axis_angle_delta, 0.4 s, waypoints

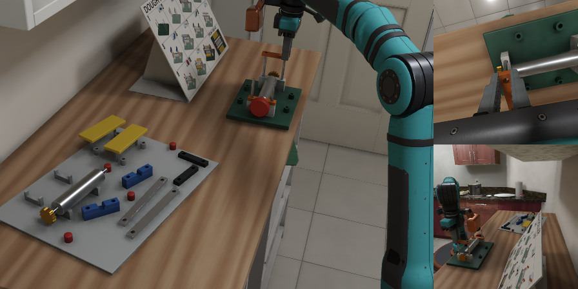R 619 -501 137, 0 1 -100, -23 97 1, 15. Camera 91 934 807, 38 -74 -55, -87 -49 6

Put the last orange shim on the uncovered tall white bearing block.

position: -0.1 0.0 -2.9; gripper: 0.0
